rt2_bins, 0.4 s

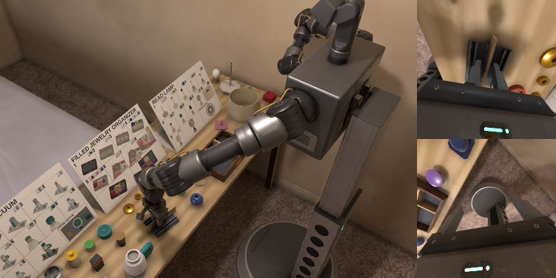R 279 -267 182, 0 0 -100, -58 -81 0, 110. L 438 502 39, -1 0 -100, 99 -14 -1, 26. Base. Camera -267 1065 1410, 43 -56 -71, -78 -62 1

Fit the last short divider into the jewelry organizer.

0 128 128 128 128 128 128 0 128 128 128 128 128 128 255 128 128 128
